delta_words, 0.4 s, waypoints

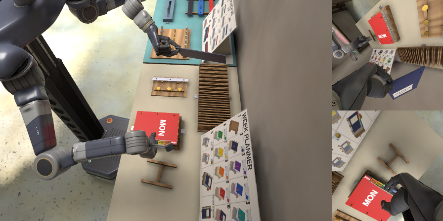R -87 807 384, 13 54 83, -8 84 -54, 28, tips 15 25 124, 23 69 125, 6 69 125, -10 40 65, -21 39 58. L 20 601 705, 97 24 -8, 22 -61 76, 0, tips 17 -41 124, 24 -53 125, 9 -53 125, -10 -43 56, -22 -41 51. Base. Camera 956, -4 84 55, 100 5 0

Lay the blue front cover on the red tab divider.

R right 29 up 94 away 24 tipaway 1 cw 8t500500500i500500500m500500500r500500500l500500501 L left 47 up 4 near 83 tipaway 14 cw 5 tipright 8t503474487i497512495m496513493r500500500l501501501 B500500500
